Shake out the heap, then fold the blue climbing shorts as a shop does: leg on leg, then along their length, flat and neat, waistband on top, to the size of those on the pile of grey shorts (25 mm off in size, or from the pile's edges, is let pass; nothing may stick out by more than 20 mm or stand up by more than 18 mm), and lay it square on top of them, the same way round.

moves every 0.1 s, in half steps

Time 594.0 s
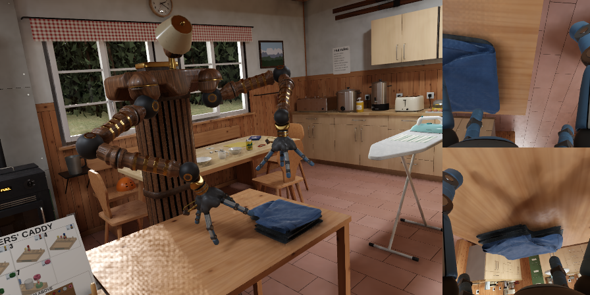C511 R494644574543587523537460584195t500390679i646500657m500610679r354500657e365548570 L579620666500600500504500600195t500610679i644500659m500390679r356500659e597494754

R509506492499494492500 L523500545500488500500
R507506490499494492500 L520500546500488500500
R507506490499492492500 L519500547500488500500
R509506492499492492500 L521498549500488500500e496494538
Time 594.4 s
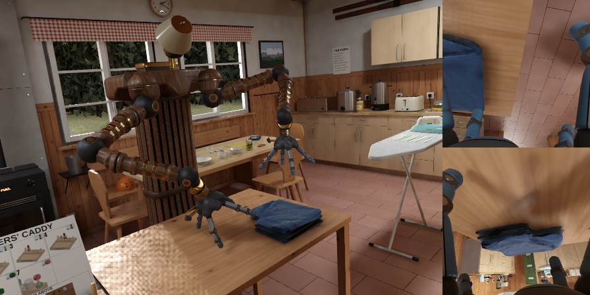C511 R496646572547585525530458586195t500390679i646500657m500610679r354500657e365553571 L584620676500600499494501600195t500610679i644500659m500390679r356500659e596492764

R509506494499494492500 L520498546500486500500e496494532
R509506492499494492500 L519498545500486500500e496496532
R508506493500492490500 L518500546500488500500
R509506492499492492500 L519500547500488500500e496514548
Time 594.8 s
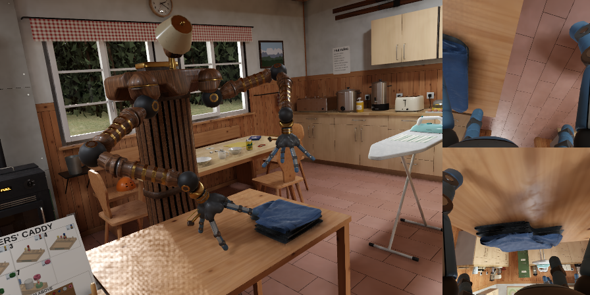C511 R498648570551581528521457588195t500390679i646500657m500610679r354500657e365557573 L588620686500600499484501599195t500610679i644500659m500390679r356500659e595490773

R508506493499492492500 L519498547500488500500e496528558
R508506493499494492500 L516498545500488500500e495524549
R505502496499496494500 L508500529
hold
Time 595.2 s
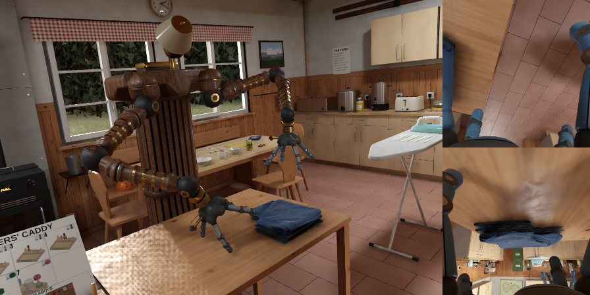C511 R500649568554579530515456589195t500390679i646500657m500610679r354500657e366562574 L592620695500600499476501597195t500610679i644500659m500390679r356500659e594494784

hold
hold
hold
hold
hold
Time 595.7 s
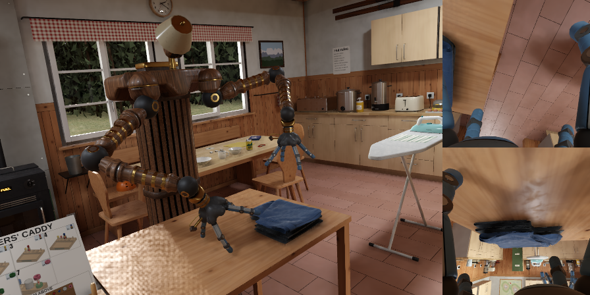C511 R500649568554579530515456589195t500390679i646500657m500610679r354500657e366562574 L592620694500600500476500597195t500610679i644500659m500390679r356500659e594494784

hold
hold
R504490498499504502500t500506500m500494500e511484489
R509482494498506506500t500512500m500488500e519474482
R512480494500506507500t500512500m500488500e525474481
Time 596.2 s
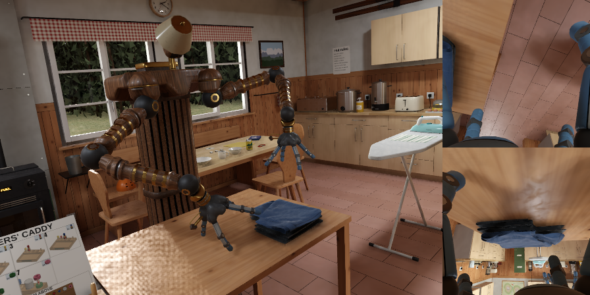C511 R501647568553580528518457589188t500396679i646500657m500604679r354500657e367559572 L592620694500600500476500597195t500610679i644500659m500390679r356500659e594494784

R515480494500506507500t500509500m500489500e525478484
R515480494498506506500t500506500m500488500e525478484
R514480495498504506500t500505500m500488500
R514480495498504506500t500505499m500488500
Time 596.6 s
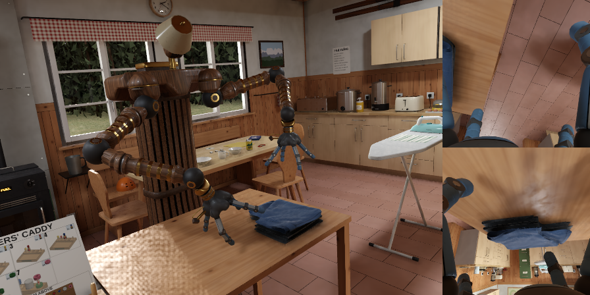C511 R504643566550583526524459588163t500406679i646500657m500589679r354500657e372553569 L592620694500600500476500597195t500610679i644500659m500390679r356500659e594494784

R515480497498506506500t500507499m500488500
R514482495500506507500t500508500m500488500
R515482497500506507500t500508500m500488500
R517482498498506506500t500508500m500488500
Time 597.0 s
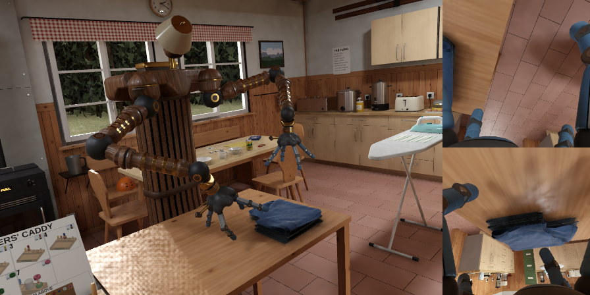C511 R508640565546586523530461587140t500415679i646500657m500575679r354500657e377548566 L592620694500600500476500597195t500610679i644500659m500390679r356500659e594494784

R517484498498506506500t500508500m500488500
R517486498498504506500t500509500m500488500
R515486497498504506500t500509500m500488500
R516486499500506507500t500509500m500488500
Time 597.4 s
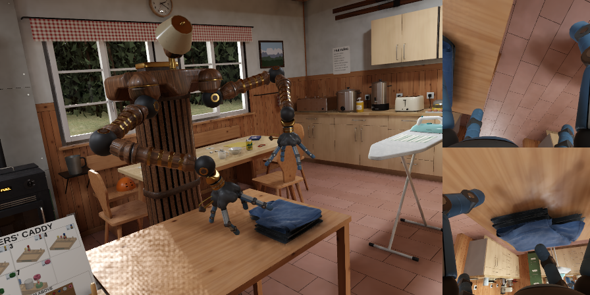C511 R512637564543588520535464586116t500426679i646500657m500561679r354500657e382544564 L592620694500600500476500597195t500610679i644500659m500390679r356500659e594494784

R516488499500506507500t500511500m500488500e536480490
R517490498498506506500t500512500m500488500e539478489
R517490498498506506500t500512500m500488500e537482491
R517492501498506506500t500512500m500488500e538490494
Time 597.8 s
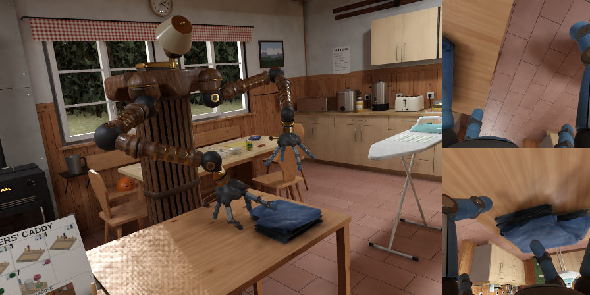C511 R516635563539590517541466585088t500439679i646500657m500547679r354500657e389539562 L592620694500600500476500597195t500610679i644500659m500390679r356500659e594494784

R517492501498506506500t500512500m500488500
R517494501500504507500t500512500m500487500
R517496501500504507500t500512500m500487500
R518498499498506506500t500512500m500487500
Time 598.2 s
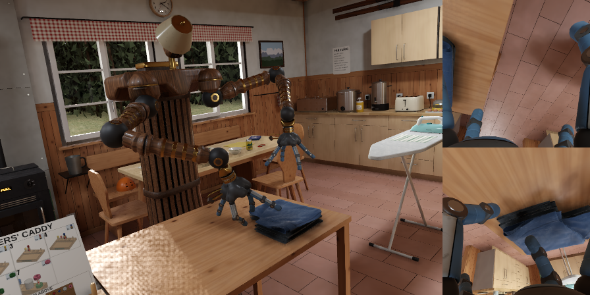C511 R520634563535592515546469583059t500454679i646500657m500533679r354500657e396537561 L592620694500600500476500597195t500610679i644500659m500390679r356500659e594494784

R519498502498506506500t500512500m500489500
R520498503498506506500t500512500m500494499
R520498503498506506500t500512500m500495499
R522498504498504506500t500512500
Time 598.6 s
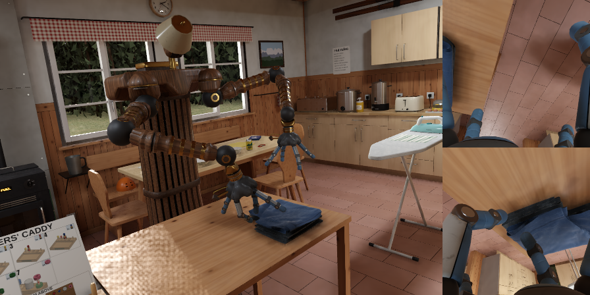C511 R524634563531594513551472581035t500469679i646500657m500523679r354500657e403535560 L592620694500600500476500597195t500610679i644500659m500390679r356500659e594494784

R525498504498504506500t500503498i499500501m500493497r501500501
R526498505498506506500t500511493i494500505m500480489r504500504e550490500
R526498505498506506500t500503500i501500500m500501500r501500500
R528498506498506506500t500509497i498500502m500492496r502500501
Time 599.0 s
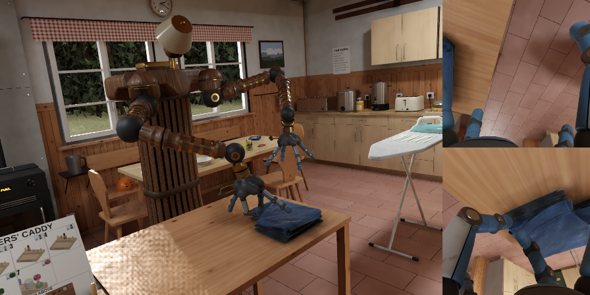C511 R530634563527596511556476579011t500480675i643500660m500510673r356500660e412533560 L592620694500600500476500597195t500610679i644500659m500390679r356500659e594494784

R528500506498506506500t500514493i494500505m500485490r503500502
R527500508498504506500t500497502i502500498m500507504r495500496
R527500508498504506500t500497502i501500499m500503502r494500495
R528500509498506506500t500491507i505500495m500517509r495500496
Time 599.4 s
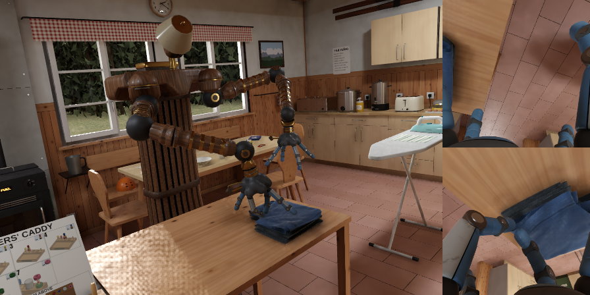C511 R537635565522597509560479577011t500482676i643500660m500513675r359500662e421533561 L592620694500600500476500597195t500610679i644500659m500390679r356500659e594494784

R530500507498506506500m500509504r495500496
R528498509498506506500i502500498
R527498508498504503500t500499500e550498510
R527500508498504503500r497500497e551496512
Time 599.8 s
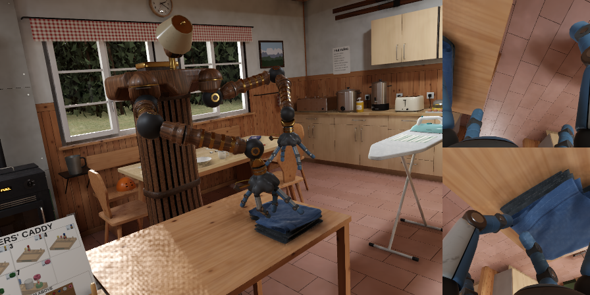C511 R544635566518598507564483575023t500478679i646500657m500521678r356500660e431532563 L592620694500600500476500597195t500610679i644500659m500390679r356500659e594494784

R525500507498506506500
R526500509498506506500
R526498509498506506500
R522500507498506506500
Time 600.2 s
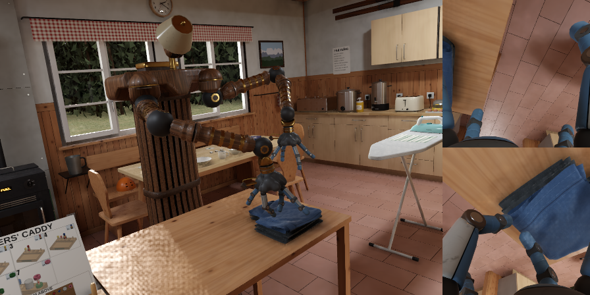C511 R550635568514599505568487572023t500478679i646500657m500521678r356500660e440531566 L592620694500600500476500597195t500610679i644500659m500390679r356500659e594494784

R522500507498504506500
R521500506499504504500
R519500505499506504500
R516502505498506506500
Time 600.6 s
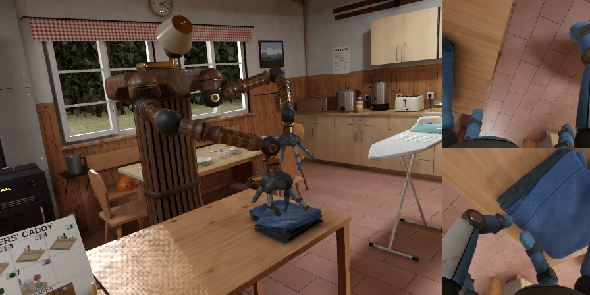C511 R555636569510599504571491569023t500478679i646500657m500521678r356500660e448532569 L592620695500600500476500597195t500610679i644500659m500390679r356500659e594494784

R515502507498506506500
R514500505498506506500
R512500504498504506500
R509502504498502503500
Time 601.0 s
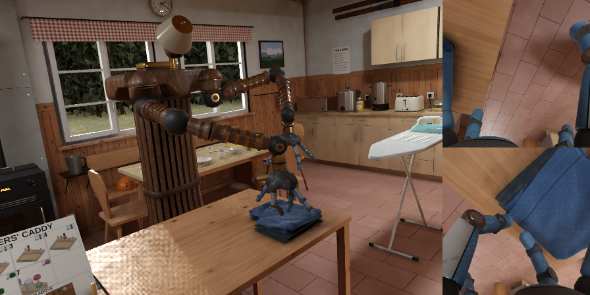C511 R558636570504600502574495567023t500478679i646500657m500521678r356500660e455532572 L592620695500600500476501597195t500610679i644500659m500390679r356500659e594494784

R508504503499502502500
R506504502
R508504503
R508506503499500502500e523504515
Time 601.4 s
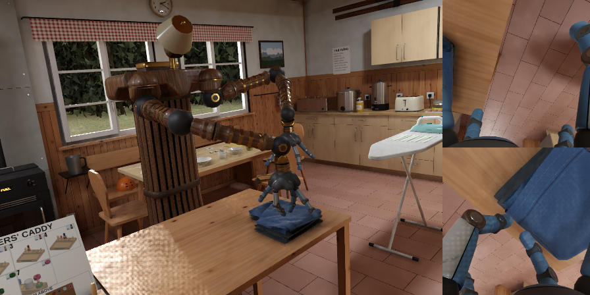C511 R561638570504600502575496566023t500478679i646500657m500521678r356500660e458533574 L592620694500600500476501597195t500610679i644500659m500390679r356500659e594494784

R508508503499502502500
R507508500
R506510502
R505510504499500502500
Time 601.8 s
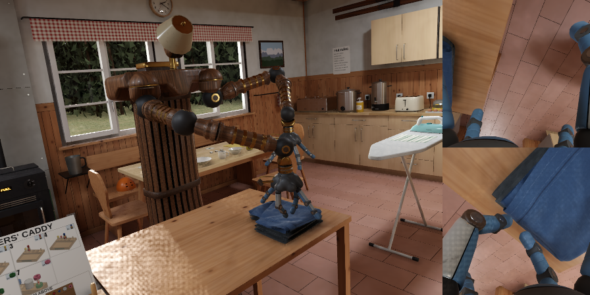C511 R563640571502600501576497565023t500478679i646500657m500521678r356500660e462534576 L592620695500600499476501597195t500610679i644500659m500390679r356500659e594494784

R503510502499502502500
R504512501497502500500
R504512501
R503512502499500502500
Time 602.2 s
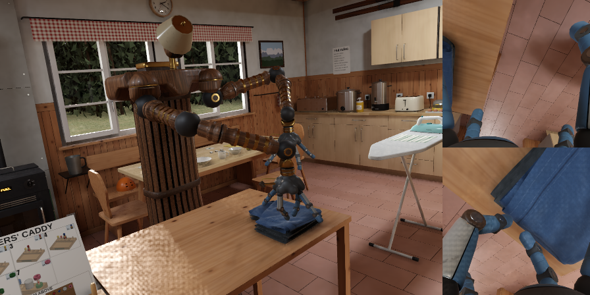C511 R564643571501600500576499565023t500478679i646500657m500521678r356500660e465536578 L592620695500600500476501597195t500610679i644500659m500390679r356500659e594494784

R500512503
R499514502499502502500
R499512502
R499506502
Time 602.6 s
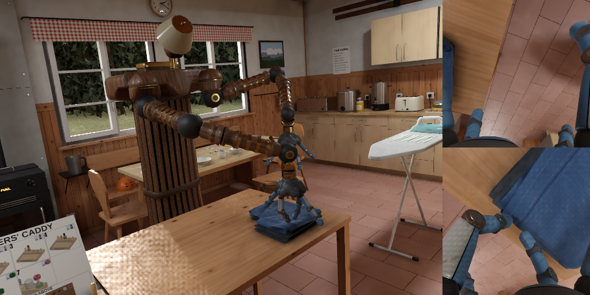C511 R565646571500600500577500564023t500478679i646500657m500521678r356500660e467539580 L592620695500600500476501597195t500610679i644500659m500390679r356500659e594494784

hold
hold
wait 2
R496498499
hold
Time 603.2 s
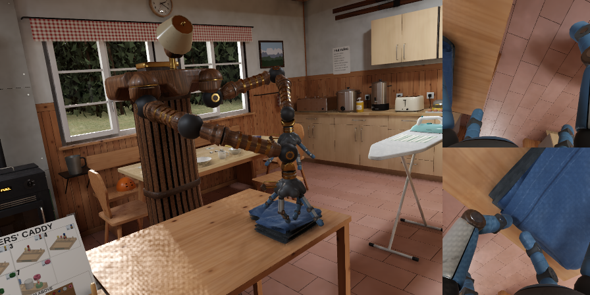C511 R565647571500600499577500564023t500478679i646500657m500521678r356500660e467539580 L592620695500600499476501597195t500610679i644500659m500390679r356500659e594494784

R496498499
hold
hold
hold
R496508502
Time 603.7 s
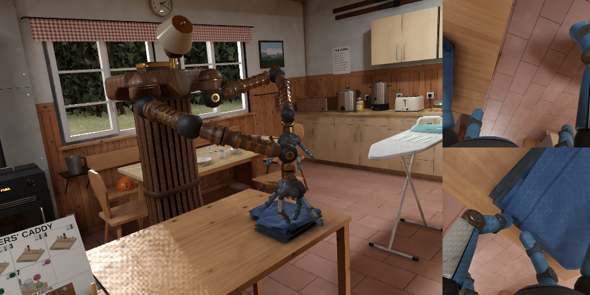C511 R565647571500600499577500564023t500478679i646500657m500521678r356500660e467539580 L592620695500600499476501597195t500610679i644500659m500390679r356500659e594494784

R496518502
R498522503
R498520503e515514514
R495518504e511512511
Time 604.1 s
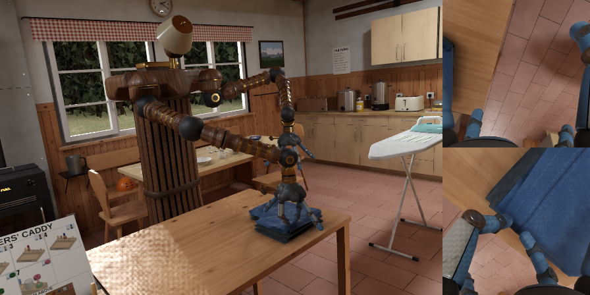C511 R565652572500600499577500564023t500478679i646500657m500521678r356500660e468541582 L592620694500600500476501597195t500610679i644500659m500390679r356500659e594494784

R494514501500500500500e511514511
R494514501
R497512500
R499512502501500498500
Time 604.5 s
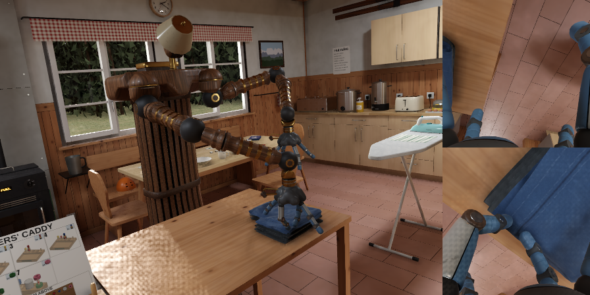C511 R565655572500600500577500564023t500478678i646500657m500521678r356500660e468543582 L592620695500600499476501597195t500610679i644500659m500390679r356500659e594494784

R498510503
R496508502
R497508500t500499501
hold
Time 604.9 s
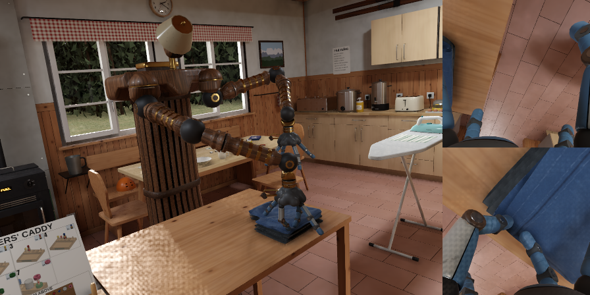C511 R565656572500600500577500564022t500480678i646500657m500521678r356500660e468545583 L592620695500600499476501597195t500610679i644500659m500390679r356500659e594494784

R496506502t500498502
Rt500497502m500501501
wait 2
R496498502t500496502
R496488502
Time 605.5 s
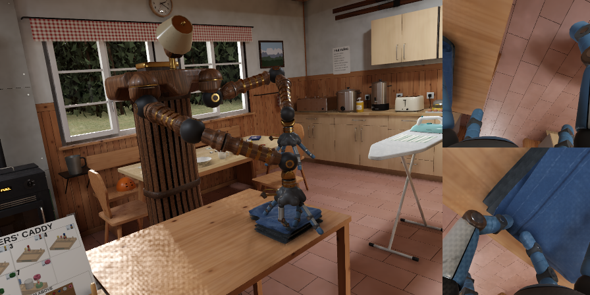C511 R565655572500600500577500564023t500479679i646500657m500522679r356500660e468544583 L592620695500600499476501597195t500610679i644500659m500390679r356500659e594494784

R496482502t500496502
R496478502
R496476499t500500501
R496474499t500502499
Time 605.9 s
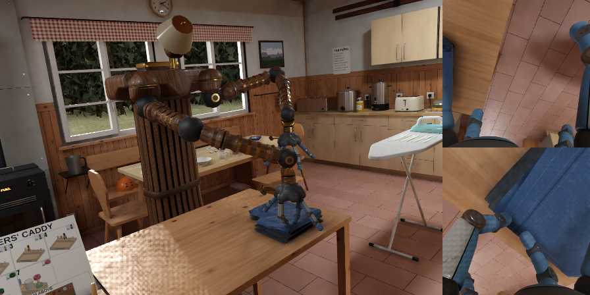C511 R564651572500600500577500564026t500476681i646500657m500522679r356500660e467542581 L592620695500600499476501597195t500610679i644500659m500390679r356500659e594494784

R497476500502500501500e509488504
R499478502
R499486502
hold
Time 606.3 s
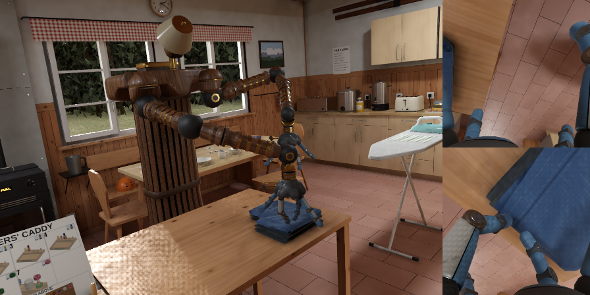C511 R565648572500600501577500564024t500478679i646500657m500522679r356500660e467539581 L592620695500600499476501597195t500610679i644500659m500390679r356500659e594494784

hold
R492488497t500498500m500502500
R490478497500498497500t500492500m500508500
R488474496501498496500t500487500m500513500
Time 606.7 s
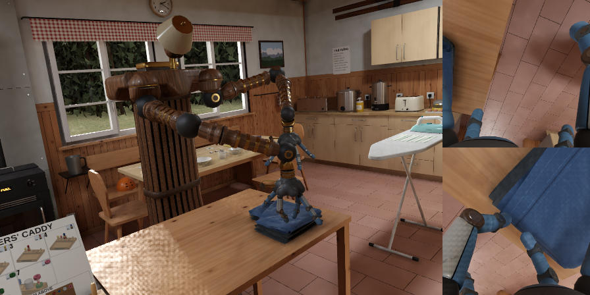C511 R564645572501600500576499565032t500474679i646500657m500525679r356500660e465538579 L592620694500600499476501597195t500610679i644500659m500390679r356500659e594494784

R488476496502498497500t500484500m500517500
R488476496501498498500t500482500m500519500
R490478497501498498500t500482500m500519500
R488478496501498498500t500482500m500519500
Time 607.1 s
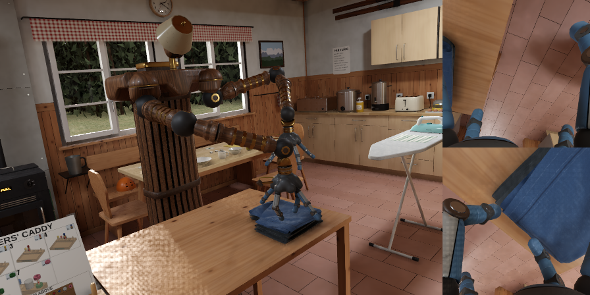C511 R562640571502600501575497566075t500452679i646500657m500547679r356500660e461535576 L592620695500600499476501597195t500610679i644500659m500390679r356500659e594494784

R485478496501498498500t500482500m500519500
R485478496501496498500t500482500m500519500e489488494
R484482495502498497500t500482500m500520500e490488493
R484484495502498497500t500482500m500520500e486494492
